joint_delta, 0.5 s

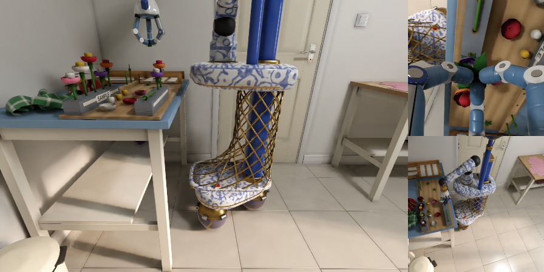R joints -96 34 -70 108 36 64 32, 367 286 1037, 1 0 -100, 94 -35 1, 10, tips 0 -12 133, 11 6 133, -10 8 133. Torso joints 573. Base. Camera 167 1120 1015, -1 -92 -39, -100 1 1

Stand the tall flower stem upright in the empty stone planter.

R669549603499556429340490t500503498i497498498m504497497
